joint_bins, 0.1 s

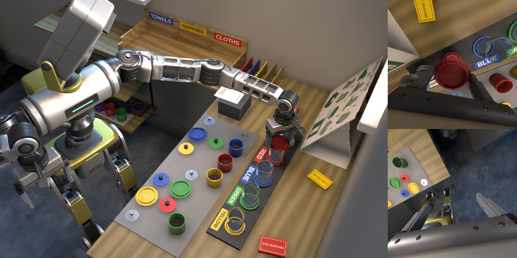R joints 118 64 -83 129 -59 106 -109, 287 -227 349, 0 0 -100, 0 -100 0, 110. L joints 73 53 -68 42 77 -87 -37, 512 534 120, 0 0 -100, -41 -91 0, 81. Torso joints 462. Base. Camera 994 -350 1209, -50 47 -73, 69 72 -2

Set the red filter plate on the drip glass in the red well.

128 128 128 128 128 128 128 255 126 127 128 127 128 130 128 174 128 128 128 128
